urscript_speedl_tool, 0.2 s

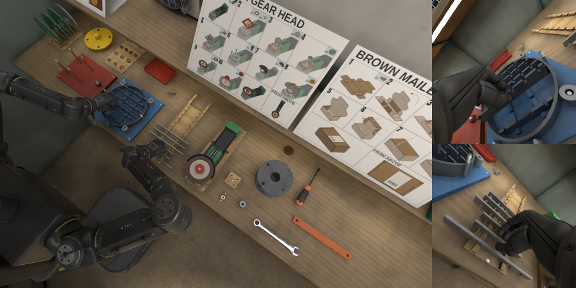R -243 981 325, 0 100 0, 58 0 82, 14, tips 12 26 104, 20 52 105, 6 52 104, -8 34 56, -18 33 50. L -446 932 513, 8 99 13, -57 16 -81, 0, tips 13 -34 104, 19 -45 105, 6 -45 105, -9 -36 47, -18 -35 43. Base. Camera 1013, 2 94 34, 100 -2 0

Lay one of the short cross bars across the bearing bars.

speedl(in_tool([0.000, -0.002, -0.001, 0.00, 0.00, 0.00]), a=5) # right
rq_move(214) # right
set_thumb([0.000, 0.007, 0.000]) # right
set_index([0.000, -0.011, 0.000]) # right
set_middle([-0.001, -0.006, -0.001]) # right
set_ring([0.000, 0.000, 0.000]) # right
set_little([0.000, 0.000, 0.000]) # right
speedl(in_tool([-0.001, 0.001, -0.001, 0.00, 0.00, 0.00]), a=5) # left
rq_move(255) # left
set_thumb([0.000, 0.000, 0.000]) # left
set_index([0.000, 0.000, 0.000]) # left
set_middle([0.000, 0.000, 0.000]) # left
set_ring([0.000, 0.000, 0.000]) # left
set_little([0.000, 0.000, 0.000]) # left
set_base([0.000, 0.000, 0.00])
